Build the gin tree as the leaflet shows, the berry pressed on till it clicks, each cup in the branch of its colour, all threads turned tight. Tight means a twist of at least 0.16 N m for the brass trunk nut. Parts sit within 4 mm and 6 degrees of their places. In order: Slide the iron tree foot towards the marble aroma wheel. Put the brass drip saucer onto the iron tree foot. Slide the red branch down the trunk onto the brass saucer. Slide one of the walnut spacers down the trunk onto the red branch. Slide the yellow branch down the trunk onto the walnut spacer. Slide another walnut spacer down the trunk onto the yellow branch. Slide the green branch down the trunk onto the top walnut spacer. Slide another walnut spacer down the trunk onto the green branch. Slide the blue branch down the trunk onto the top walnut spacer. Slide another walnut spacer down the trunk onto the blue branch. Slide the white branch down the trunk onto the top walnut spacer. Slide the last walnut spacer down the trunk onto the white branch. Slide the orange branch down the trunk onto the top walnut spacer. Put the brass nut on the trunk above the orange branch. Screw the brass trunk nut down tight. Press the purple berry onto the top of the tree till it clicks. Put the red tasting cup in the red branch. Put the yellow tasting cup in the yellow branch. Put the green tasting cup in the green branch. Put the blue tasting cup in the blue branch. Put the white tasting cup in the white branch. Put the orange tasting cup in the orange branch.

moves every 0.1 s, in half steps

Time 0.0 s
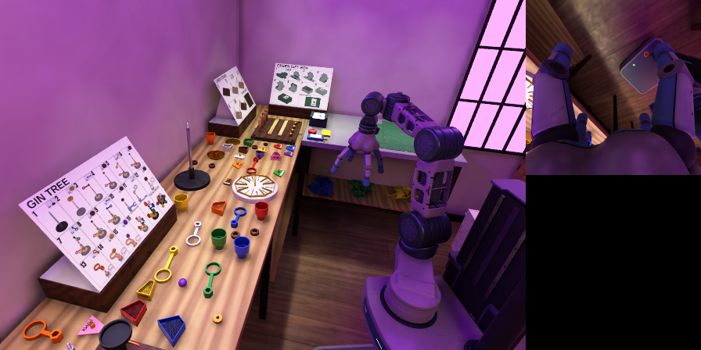C531 R599644509500600500507500400160t500407658i593500658m500593658r407500658e629588450

hold
R500494500e500496500
R500482500e500482500
R500466500e500466500
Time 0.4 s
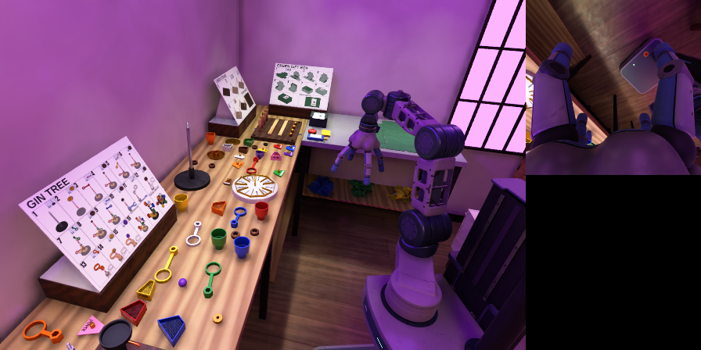C531 R599642509500600500507500400160t500407658i593500658m500593658r407500658e629586449

R500452500e492454492
R500442500e483448484
R498444499e486450486
R498446499e494454493
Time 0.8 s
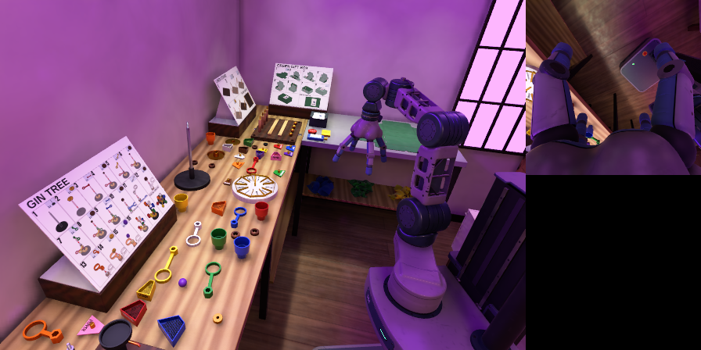C531 R599631509500600500507500400160t500407658i593500658m500593658r407500658e626576447

R502450501e500456500
R500452500e503456503
R500460500e512458514
R500474500e519470521
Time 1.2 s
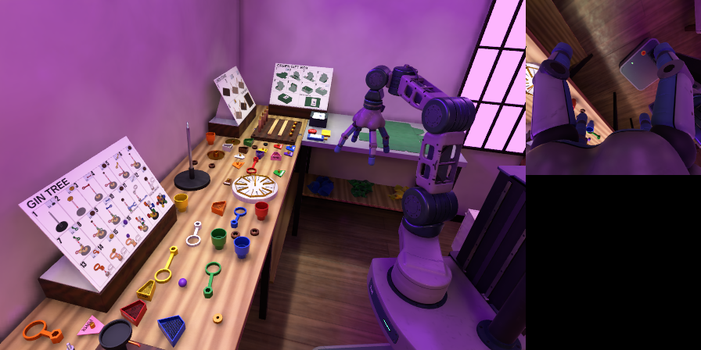C531 R599622509500600500507500400160t500407658i593500658m500593658r407500658e627566448

hold
hold
hold
hold
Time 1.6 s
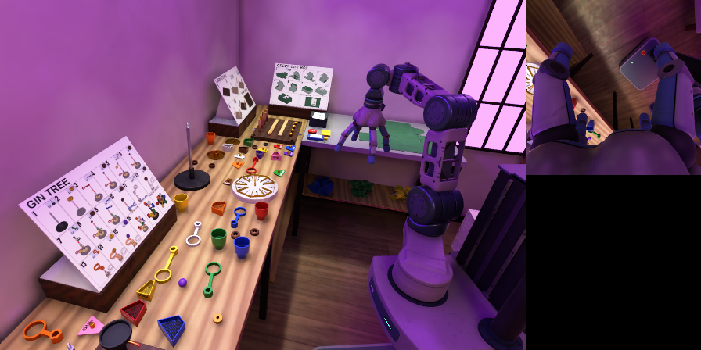C531 R599621509500600500507500400160t500407658i593500658m500593658r407500658e629565450

hold
hold
hold
hold
R490504492499502502500t500503500i497500500m500497500r503500500e512498488
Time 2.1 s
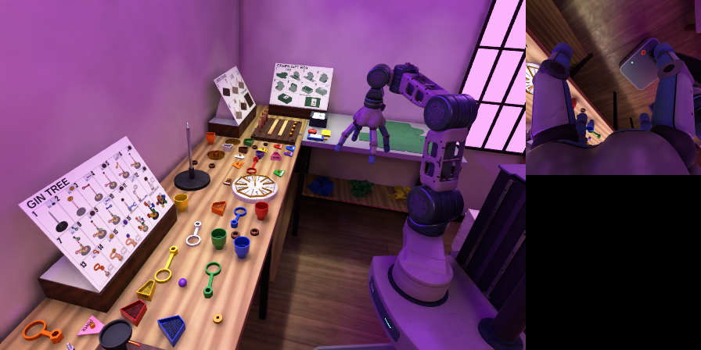C531 R598621509500600500506500400160t500407658i593500658m500593658r407500658e629565449

R480510481500502506500t500512500i488500500m500488500r512500500e518498483
R463520463500504511500e521498476
R444530451500508515500t500511500i489500500m500489500r511500500e520496467
R429536440499512517500t500511499i490500499m500490499r510500499e512494460
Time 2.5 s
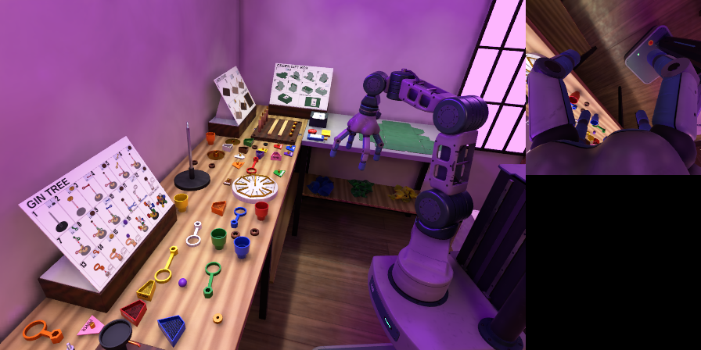C531 R589626501492600499502500400141t500420658i580500658m500580658r420500658e633564444

R425536435497514518500t500511500i489500500m500489500r511500500e506492459
R422538431496514516500t500511500i489500500m500489500r511500500e503494467
R422536431496514514500t500512500i489500500m500489500r511500500
R421532429496514514500t500512500i489500500m500489500r511500500
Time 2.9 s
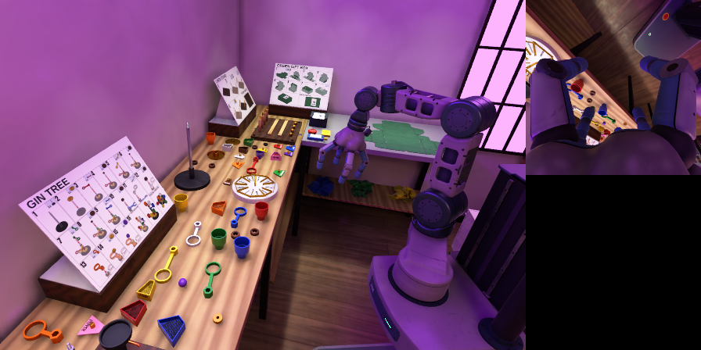C531 R572634486481598499491497400113t500435658i567500658m500567658r433500658e633563437

R422532431495516511500t500511500i489500500m500489500r511500500
R427530435495514511500t500512500i489500500m500489500r511500500
R433526442496512509500t500512500i489500500m500489500r511500500
R451518456497508507500t500512500i488500500m500488500r512500500
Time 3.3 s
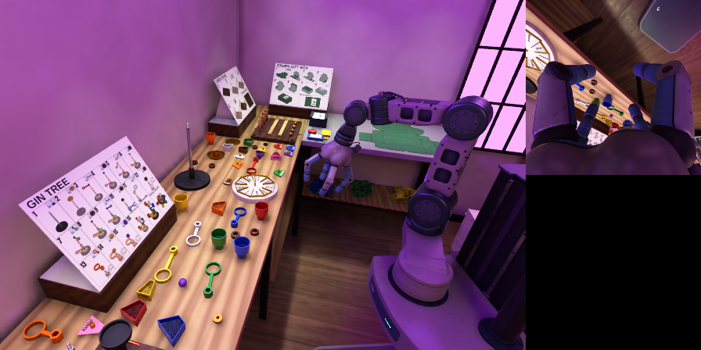C531 R557640473474597498482493402085t500450658i555500658m500555658r445500658e632563435

R468512472498504506500t500512500i488500500m500488500r512500500
R486504488t500511500i488500500m500488500r512500500
Rt500506500i488500500m500488500r512500500
R500500500500500500500t500503500i494500500m500494500r506500500
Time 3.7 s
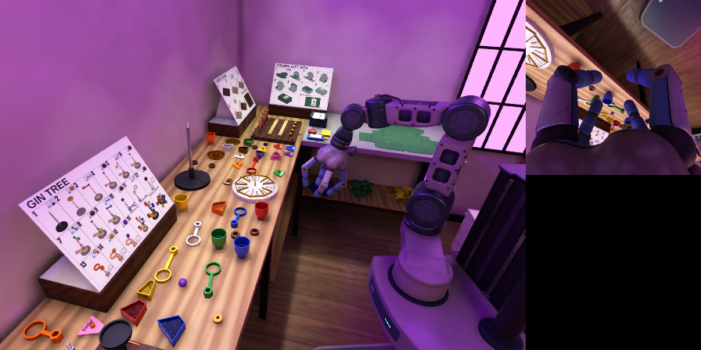C531 R554641471473596498481493402060t500462658i541500658m500541658r459500658e631563436

R500500500i498500499m500498499r502500499
Ri498500500m500498500r502500500
B500500498
Ri498500500m500498500r502500500 B500500493
B499500485
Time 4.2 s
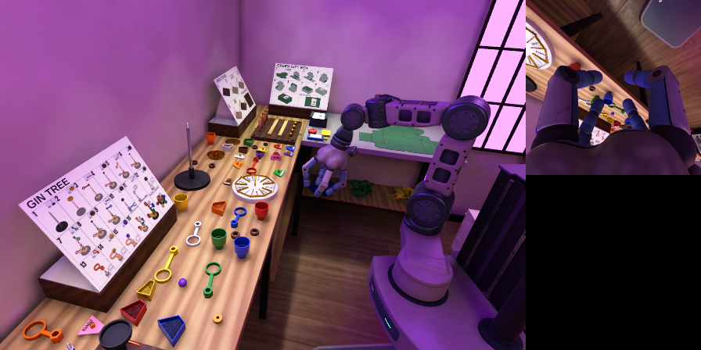C531 R555641471473596498480493402057t500462658i538500658m500538658r462500658e632563436

B498500477
R502500501 B498500470
R502500501 B498500463
B497500456
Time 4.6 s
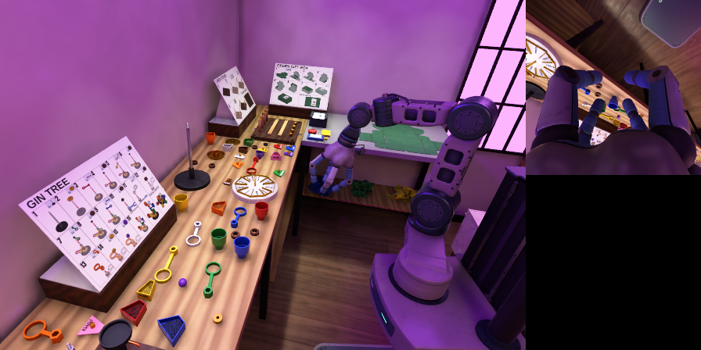C531 R562641478473596501471493404057t500462658i538500658m500538658r462500658e636563435

B497500450
B496500445
R500500500 B496500440
B496500434
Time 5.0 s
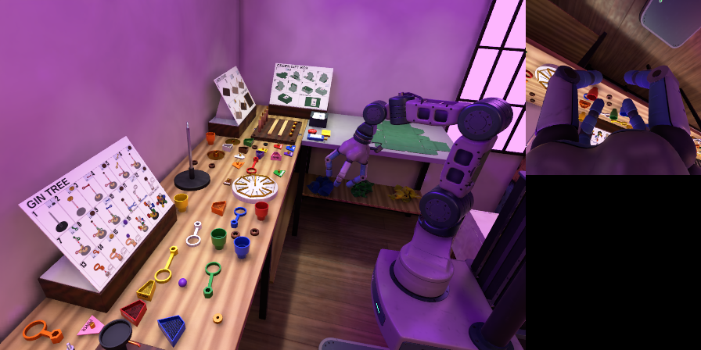C531 R579641488473596505456493411057t500462658i538500658m500538658r462500658e644563434

B495500430
B495500426
R502500501 B495500423
R500500500500502500500 B495500420
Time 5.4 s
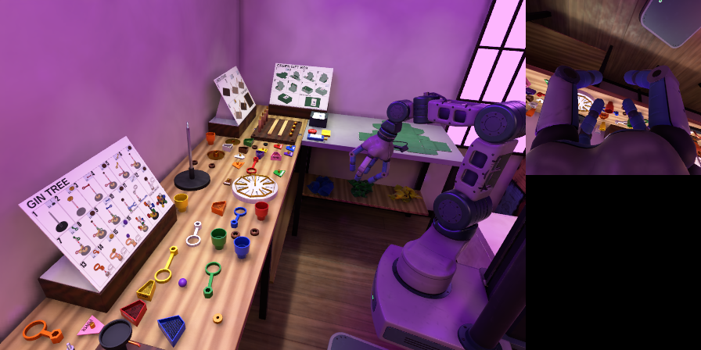C531 R602641498475596511437493423057t500462658i538500658m500538658r462500658e653563430

B495500419
B494500418
B494500418
B495500418
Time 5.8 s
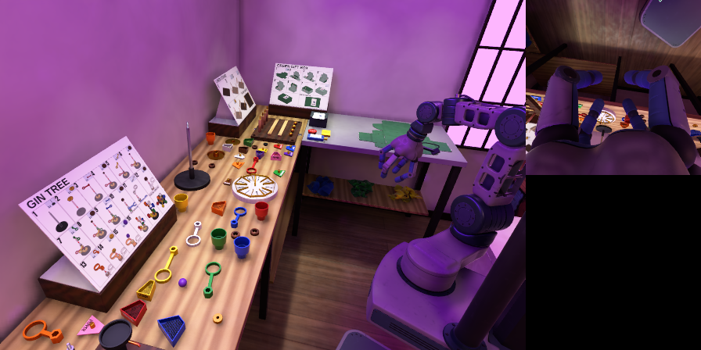C531 R631641501479596517419492442057t500462658i538500658m500538658r462500658e663563423

B495500419
B494500421
B495500423
B495500426
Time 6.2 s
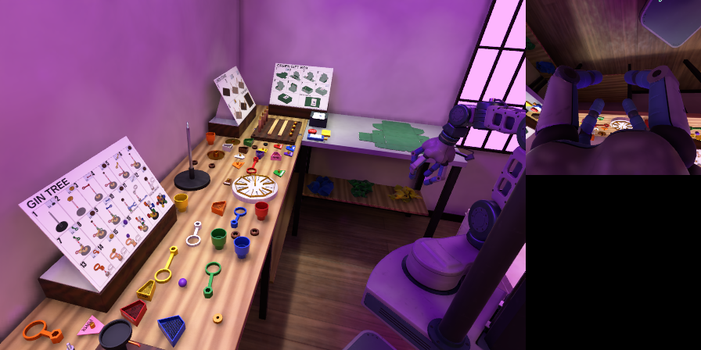C531 R658641498483596522407492463057t500462658i538500658m500538658r462500658e670563415

R499500502 B495500431
B496500436
B496500440
B496500446
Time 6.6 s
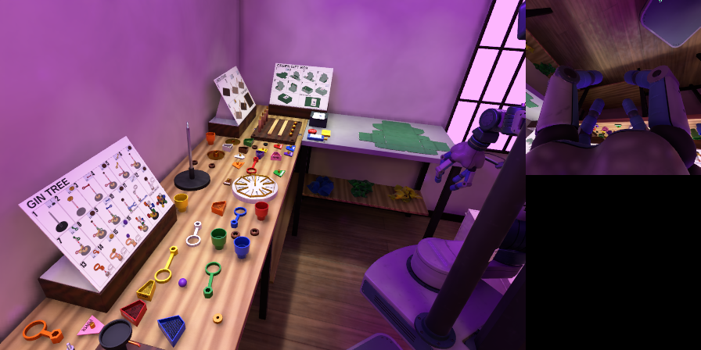C531 R679641491488596525402492482057t500462658i538500658m500538658r462500658e675563406

B496500453
B497500459
R497500501 B498500466
B498500473
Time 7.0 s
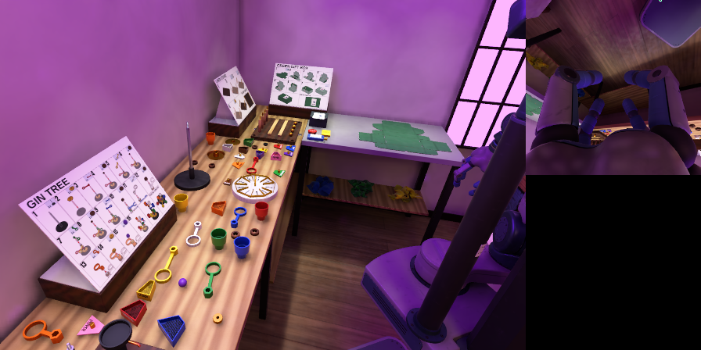C531 R692641484492596526400492496057t500462658i538500658m500538658r462500658e676563400

R497500501500498500500 B498500481
B499500488
hold
R499500502 B506500498
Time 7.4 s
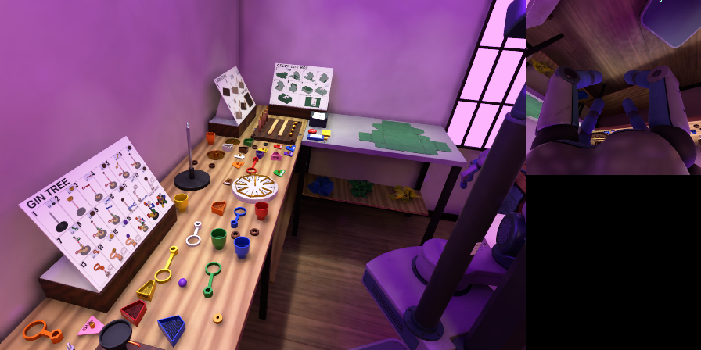C531 R696641481492596526400492499057t500462658i538500658m500538658r462500658e677563399

B516500495
B528500491
B538500488
B547500485
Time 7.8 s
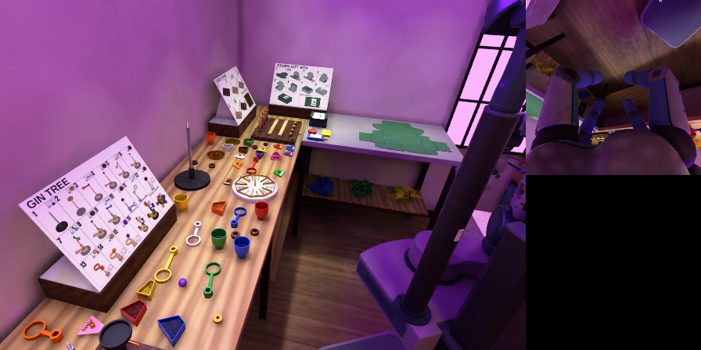C531 R695641491493596527400492502057t500462658i538500658m500538658r462500658e674563409

B554499481
B559499479
B563499478
B564499478
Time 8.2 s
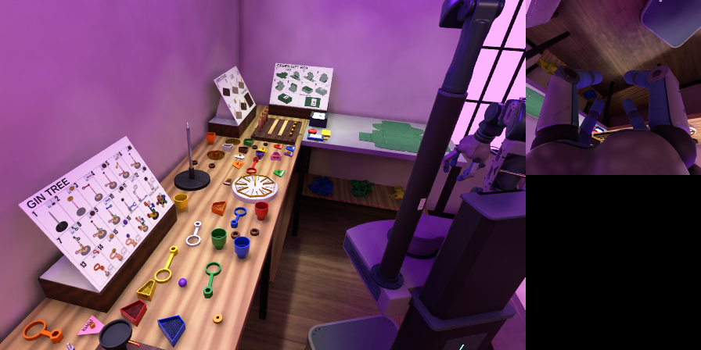C531 R695641512495596527401492508057t500462658i538500658m500538658r462500658e669563432

B563499477
R501500498 B559499478
B554499479
B548499483
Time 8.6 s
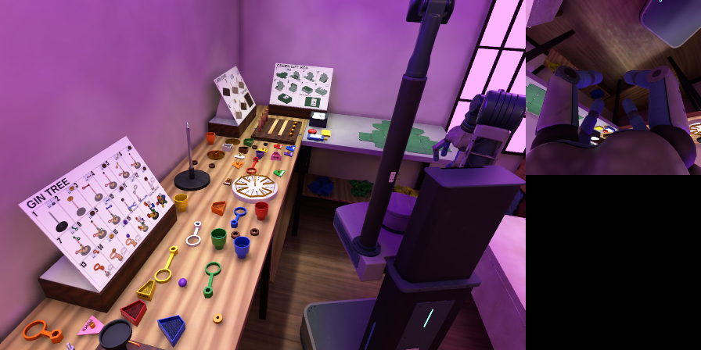C531 R697641534497596527401492515057t500462658i538500658m500538658r462500658e665563455

B539499487
B528500490
B517500495
hold
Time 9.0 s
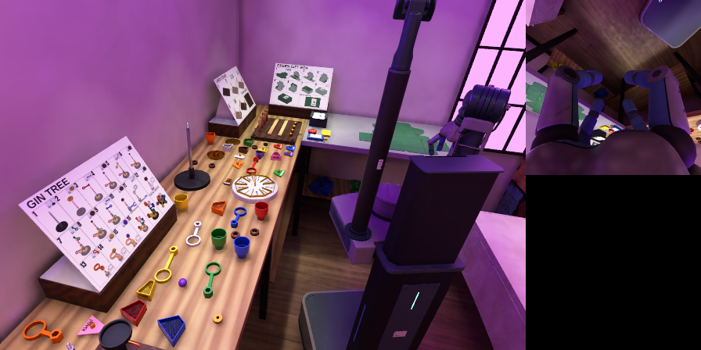C531 R698641545498596527402492518057t500462658i538500658m500538658r462500658e664563467

B502500504
B504500511
B507500520
R498500506 B510500529
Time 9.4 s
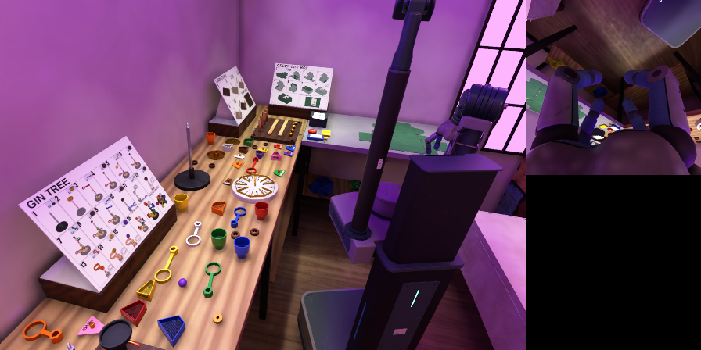C531 R695641549497596527401492515057t500462658i538500658m500538658r462500658e664563470

B512500537
B515501544
B518501551
B520501556
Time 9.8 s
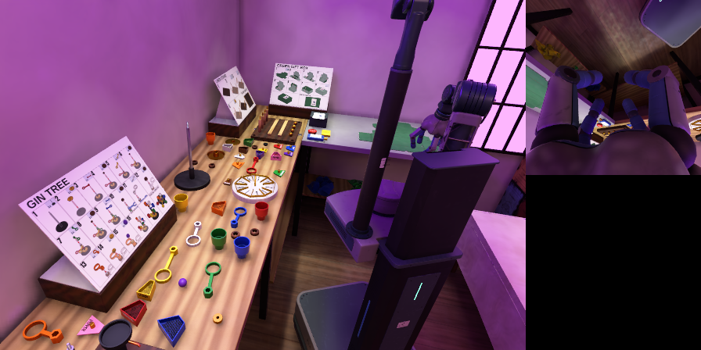C531 R683641564493596526400492502057t500462658i538500658m500538658r462500658e662563482

B521501561
B523501567
B525502572
B527502576
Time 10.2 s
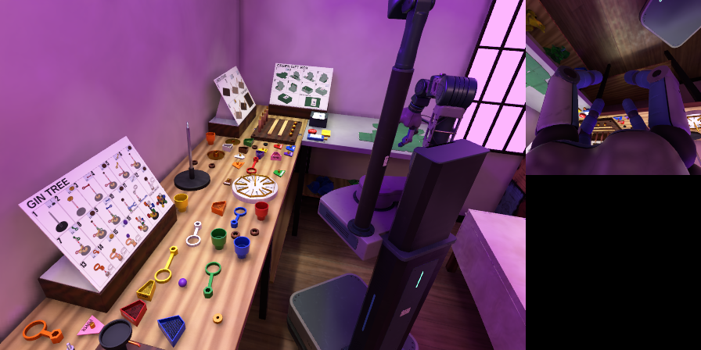C531 R664641581489596525402492484057t500462658i538500658m500538658r462500658e657563499

R497500501 B528502577
B528502579
B528502581
B528503582
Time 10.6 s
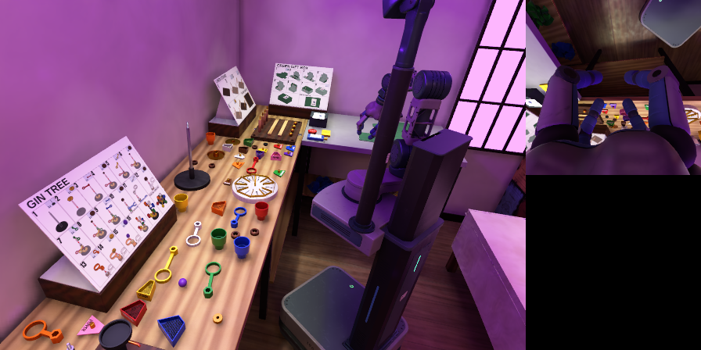C531 R629641601482596521409492458057t500462658i538500658m500538658r462500658e646563517

B528503581
B528502578
B528502574
B527502574
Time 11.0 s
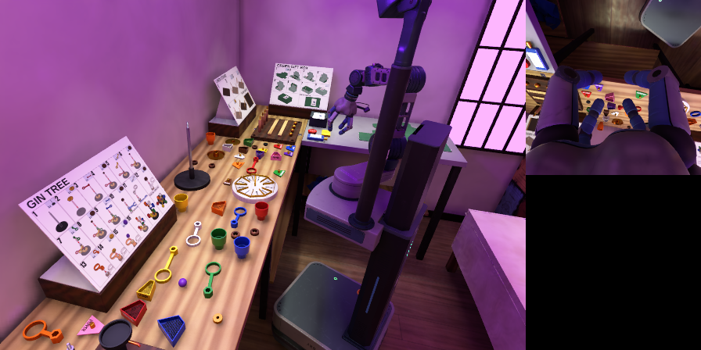C531 R593641609478596516422492437057t500462658i538500658m500538658r462500658e630563533

B525502571
B523502565
B521502560
B519502554
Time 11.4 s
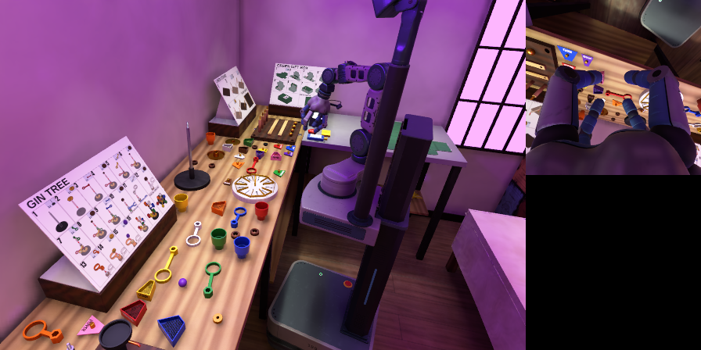C531 R562641609475596511437492422057t500462658i538500658m500538658r462500658e615563542

B517502548
R502500501 B515501541
B513501534
B510501528
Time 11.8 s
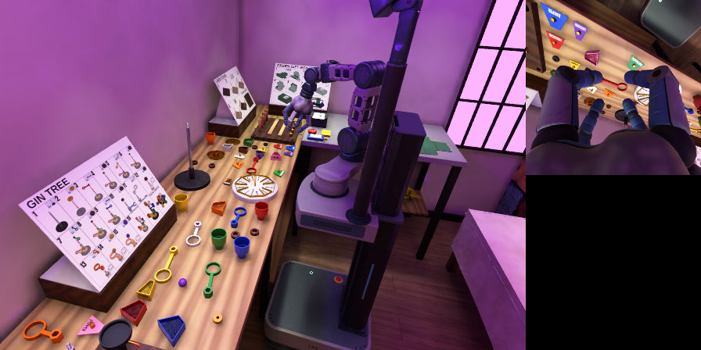C531 R545641607474596508447493415057t500462658i538500658m500538658r462500658e603563547

B507501521
R503500499 B504501512
hold
hold
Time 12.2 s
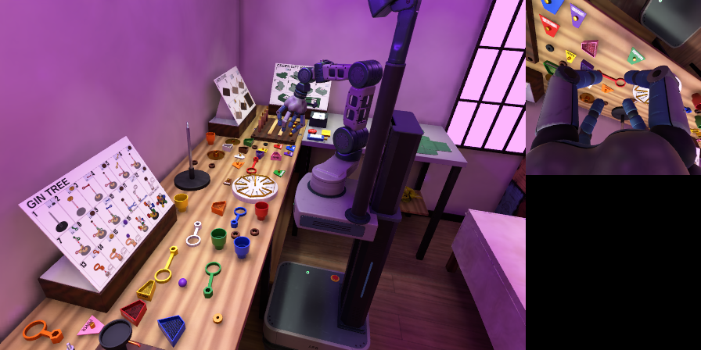C531 R537641605474596506452493413057t500462658i538500658m500538658r462500658e600563548

hold
hold
R485506494499502502500 B500500500
R469512485500504504500
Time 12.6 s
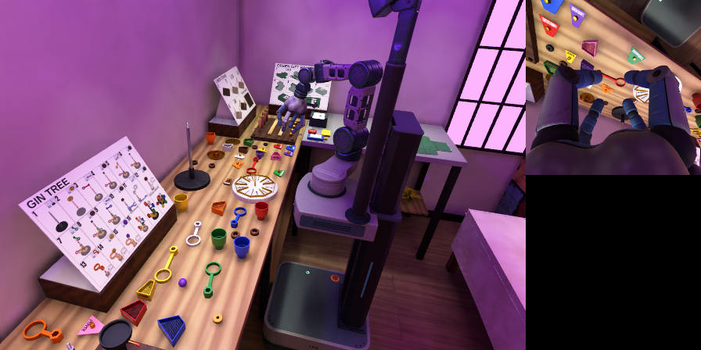C531 R537641605473596506451492413057t500462658i538500658m500538658r462500658e600563548

R445520475501508509500
R427526468500510511500
R410534461498512514500
R403538458498514516500
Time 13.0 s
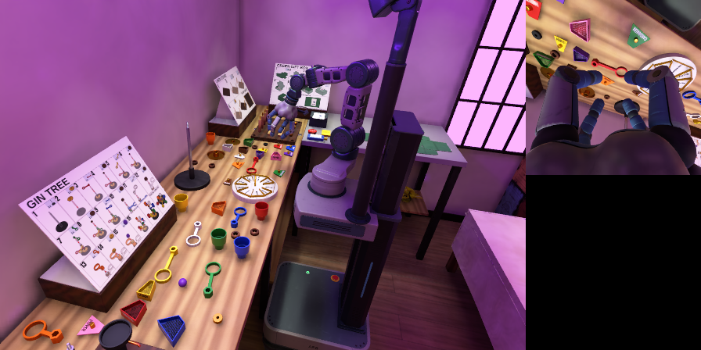C531 R522647598466594508446488417057t500462658i538500658m500538658r462500658e597563551

R402536455498514516500
R402536455498514516500
R402538455498514516500
R401538457499512517500
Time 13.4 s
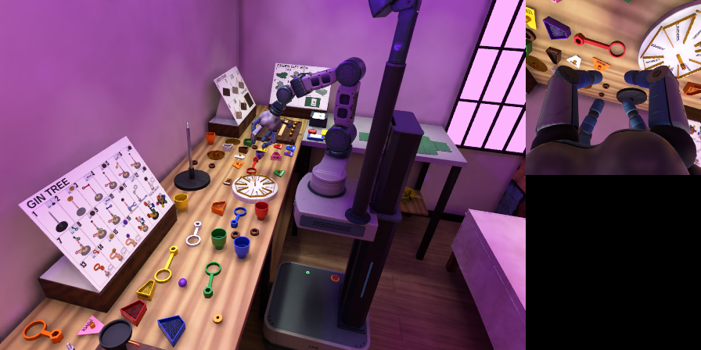C531 R501655589457590510439480423057t500462658i538500658m500538658r462500658e587563556

R401538457498512516500
R400536454497512518500
R400538454497512518500
R402538455497512518500
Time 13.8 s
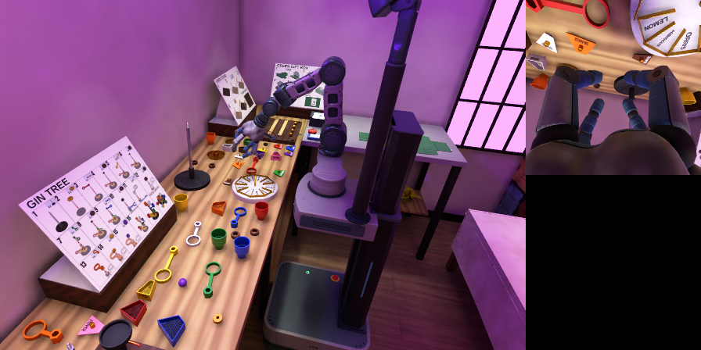C531 R479663580448584512436470429057t500462658i538500658m500538658r462500658e569564560

R401538457495514517500
R399536456495512517500
R399538456495512517500
R401538457495512517500
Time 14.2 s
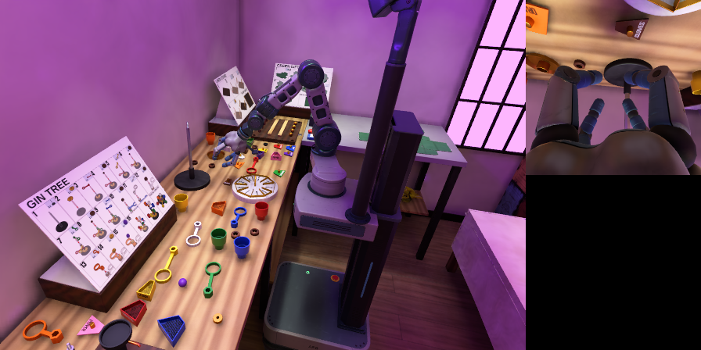C531 R458671571439578514434460436057t500462658i538500658m500538658r462500658e548568558

R407536459496512516500
R417530466496510516500
R437524474497506512500
R457516482499504508500
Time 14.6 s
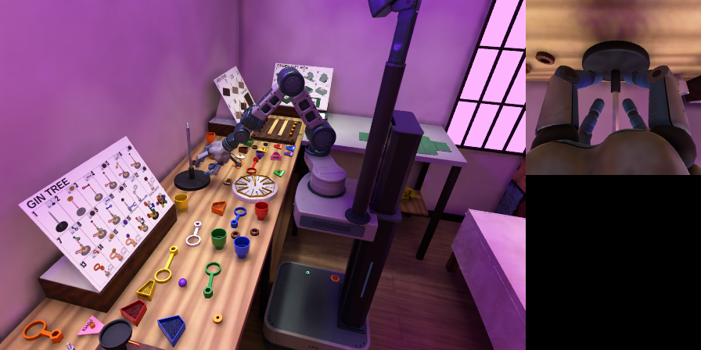C531 R440677563433572516434452442057t500462658i538500658m500538658r462500658e530575553

R480508492
R493502497
hold
hold
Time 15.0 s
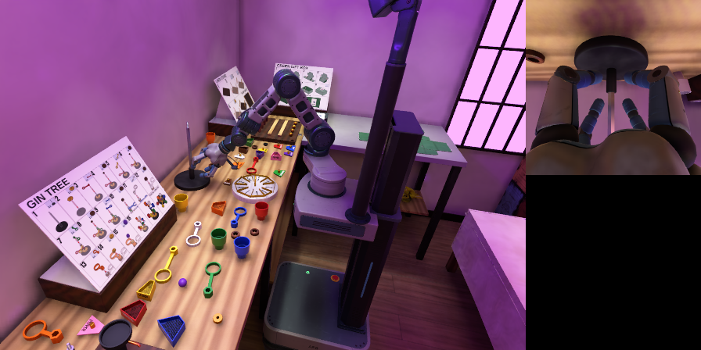C531 R437678562432571516435450443057t500462658i538500658m500538658r462500658e527576552

hold
R491506505
R479512509
R460522514499502502500e481536509
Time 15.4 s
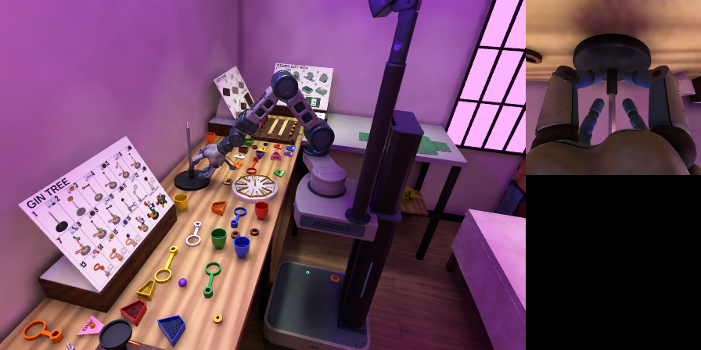C531 R434680563432571516435450443057t500462658i538500658m500538658r462500658e525577552

R446526516e470546509
R442524519
R440520514
R452514511
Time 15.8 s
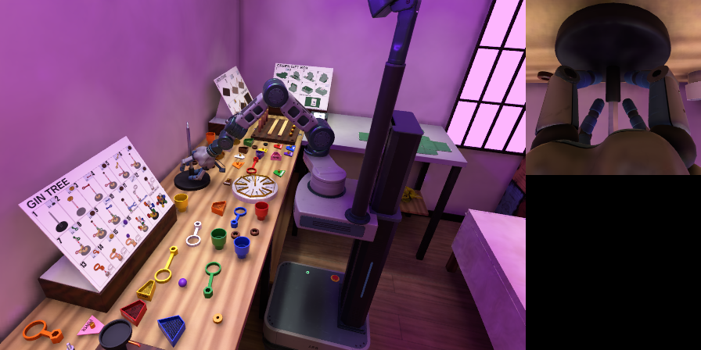C531 R422685567431571517434450444057t500462658i538500658m500538658r462500658e517586554

R471504507
R488500504
R496500500
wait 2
Rt500512500i488500500m500488500r512500500
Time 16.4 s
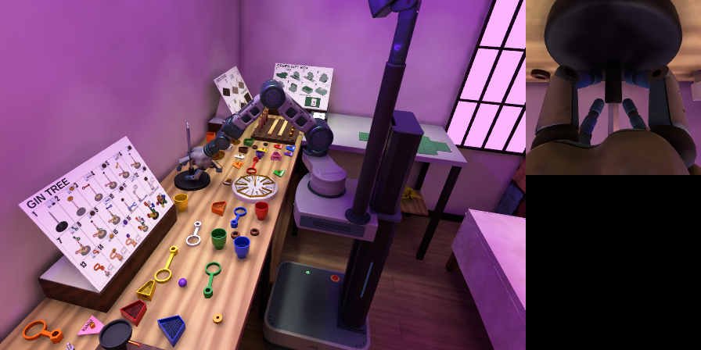C531 R419685567431571517435450444057t500462658i538500658m500538658r462500658e514588555

hold
Rt500513500i488500500m500488500r512500500
Rt500513500i487500500m500487500r513500500
Rt500504498i495500498m500495498r505500498
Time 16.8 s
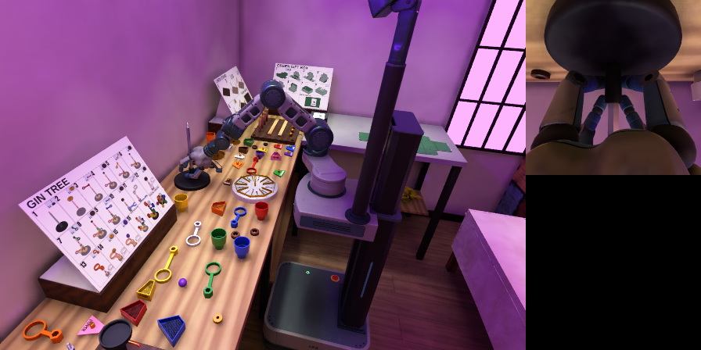C531 R419685567431571517435450444028t500477658i524500658m500524658r476500658e514588555

Rt500511495i483500493m500483493r517500493
Rt500503499i497500499m500497499r503500499
Rt500509497i488500495m500488495r512500495
R500498500t500512495i483500491m500486493r514500493
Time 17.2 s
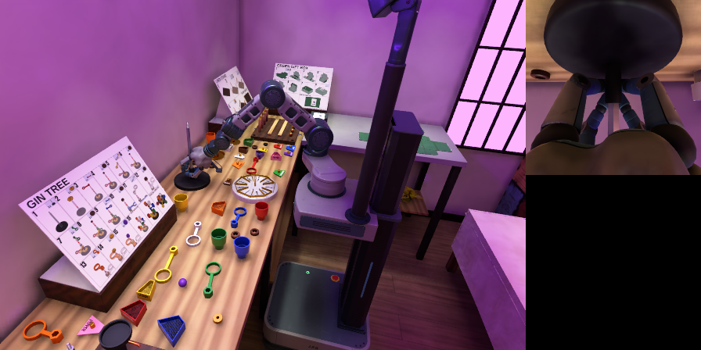C531 R419685567431570517435450444012t500483656i517500656m500514655r486500654e514588555

hold
R505498498
R517496496t500510494i484500491m500489493r511500493
R529498493t500511494i483500490m500488492r512500492
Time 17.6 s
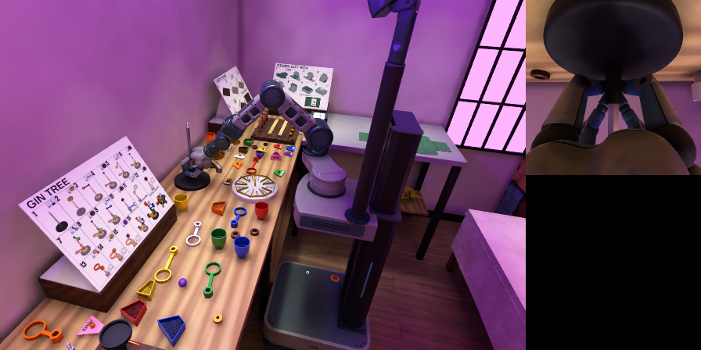C531 R419686567431570517435449444005t500486655i514500654m500510652r490500652e515588555

R541498491t500513493i480500488m500485491r515500491
R550498488t500514492i478500486m500483489r517500489
R553498487t500516490i475500484m500481487r519500487
R550498488i476500484
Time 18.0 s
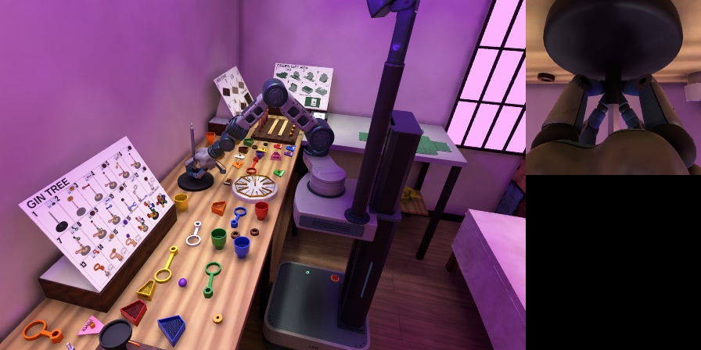C531 R425686566430569517435449443003t500487655i514500655m500509652r491500652e518586554

R548498489t500515491i476500485m500482488r518500488
R540498493i477500485
R528498494
hold
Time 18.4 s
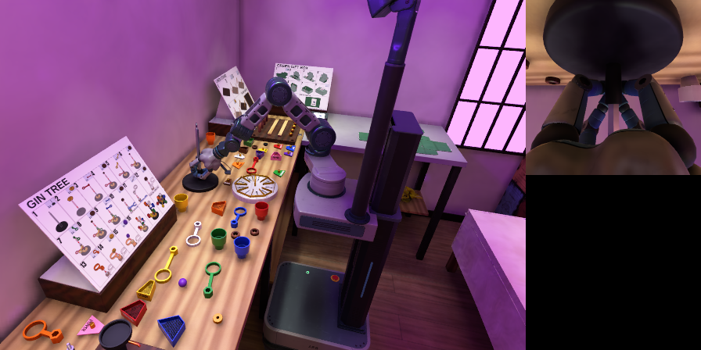C531 R430686565430570517435449443003t500487655i513500655m500509652r491500652e520584553

hold
Rt500511494i483500490m500487492r513500492
Rt500504498i494500497m500496498r505500498
Rt500499500i501500500m500501500r499500500
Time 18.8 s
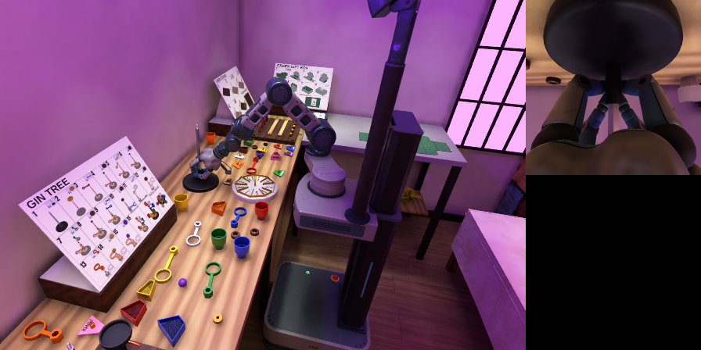C531 R430686565430570517435449443004t500486655i514500655m500510652r490500653e521584553

Rt500497500i503500500m500503500r497500500
Rt500496500i504500500m500504500r495500500
Rt500482500i519500500m500519502r481500502
Rt500476500i529500500m500527504r474500504
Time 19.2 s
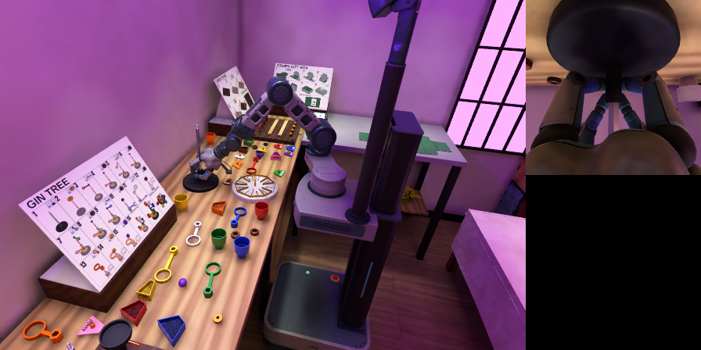C531 R431685565431570517435449444019t500479656i522500656m500516653r484500653e521583553

Rt500472500i530500500m500525504r476500504
Rt500485501i516500500m500516502r484500502
Rt500496501i502500501
R503498499t500503501i496500501
